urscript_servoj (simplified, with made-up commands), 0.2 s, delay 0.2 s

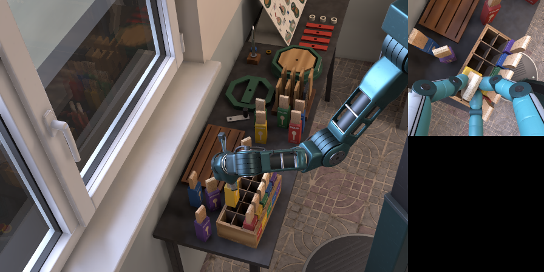R joints -89 32 82 -46 -91 -153, 220 457 251, 34 -25 -91, -73 -68 -9, 14, tips 0 -20 153, 11 7 151, -11 6 151. Torso joints 795. Base. Camera -703 859 1527, 64 -23 -73, -42 -90 -9
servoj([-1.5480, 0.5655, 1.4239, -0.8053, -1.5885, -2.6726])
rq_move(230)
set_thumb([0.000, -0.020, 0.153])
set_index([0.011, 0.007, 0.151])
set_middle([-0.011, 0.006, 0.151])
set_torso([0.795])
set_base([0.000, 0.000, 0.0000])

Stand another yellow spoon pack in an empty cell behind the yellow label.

servoj([-1.5355, 0.5616, 1.4247, -0.7768, -1.5857, -2.6541])
rq_move(255)
set_thumb([0.000, -0.003, 0.144])
set_index([0.007, -0.004, 0.147])
set_middle([-0.007, -0.005, 0.147])
set_base([0.000, 0.000, 0.0002])
